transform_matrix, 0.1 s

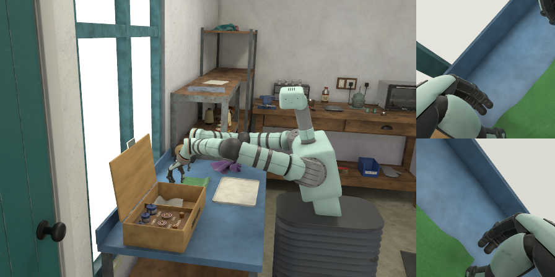R 699 -156 55, -17 -7 -98, 99 0 -17, 29, tips 13 18 104, 18 60 105, 4 60 105. L 689 24 67, -16 -5 -99, -98 8 16, 30, tips 13 -18 105, 18 -60 105, 4 -61 105. Base. Camera 291 1589 758, 16 -95 -28, -98 -17 3
right matrix: -0.016 0.986 -0.165 0.699 0.998 0.004 -0.068 -0.156 -0.066 -0.166 -0.984 0.055; gripper: 0.029; thumb: 0.013 0.018 0.104; index: 0.018 0.060 0.105; middle: 0.004 0.060 0.105
left matrix: -0.075 -0.984 -0.161 0.689 -0.995 0.084 -0.053 0.024 0.065 0.157 -0.985 0.067; gripper: 0.030; thumb: 0.013 -0.018 0.105; index: 0.018 -0.060 0.105; middle: 0.004 -0.061 0.105
base: 0.000 0.000 0.000

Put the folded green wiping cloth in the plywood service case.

right matrix: -0.015 0.986 -0.165 0.692 0.998 0.005 -0.064 -0.164 -0.062 -0.166 -0.984 0.070; index: 0.018 0.061 0.105
left matrix: -0.202 -0.969 -0.142 0.683 -0.977 0.209 -0.038 0.017 0.066 0.131 -0.989 0.072; gripper: 0.032; thumb: 0.013 -0.016 0.105; index: 0.018 -0.062 0.105; middle: 0.004 -0.062 0.105
